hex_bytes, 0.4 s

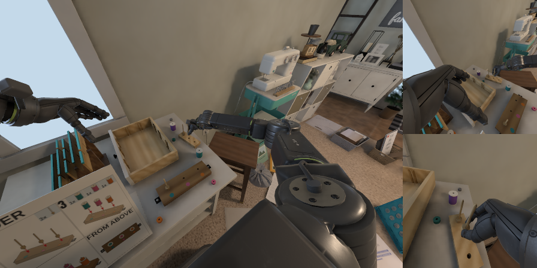R -71 533 567, -43 90 -6, -13 0 99, 6, tips 13 26 104, 15 50 106, 5 37 55, -8 33 50, -18 33 45. L -270 233 273, 49 87 9, 18 0 -98, 81, tips 13 10 103, 18 -89 104, 3 -90 105, -11 -90 102, -24 -88 86. Base. Head -34 44. Camera 605, 0 70 72, 100 0 0

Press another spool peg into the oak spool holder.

8227777E68288007B5FFF80C7F78008008008008008007F280180B7EA7FC80E7F8800800800800800800000800800800800800800800800800800800800800800800800800800800800
